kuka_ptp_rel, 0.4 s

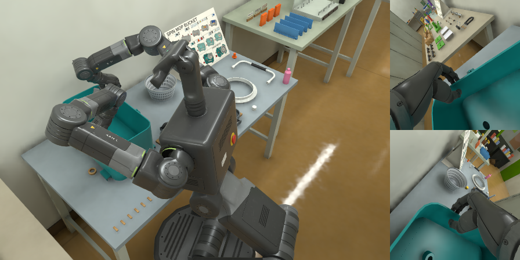R joints 119 19 -126 69 -76 106 -26, 560 -246 888, 0 0 -100, -42 -91 0, 15, tips 15 31 124, 23 60 125, 6 62 125, -10 40 66, -21 39 60. L joints 123 6 -113 103 95 -100 155, 443 47 889, 0 0 -100, -42 -91 0, 16, tips 15 -31 124, 24 -63 125, 6 -60 125, -10 -40 66, -21 -39 59. Torso joints 194. Base. Camera -224 737 1848, 25 -66 -71, -94 -35 0

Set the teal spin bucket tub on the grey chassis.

R: GRIP(2.0)
R: SET_thumb({thumb_x 0.1, thumb_y 5.0, thumb_z 0.1})
R: SET_index({index_x 0.1, index_y -6.7, index_z 0.2})
R: SET_middle({middle_x 0.0, middle_y -6.4, middle_z 0.1})
L: GRIP(3.2)
L: SET_thumb({thumb_x 0.2, thumb_y -4.6, thumb_z 0.0})
L: SET_index({index_x 0.0, index_y 5.2, index_z 0.1})
L: SET_middle({middle_x 0.0, middle_y 6.3, middle_z 0.1})
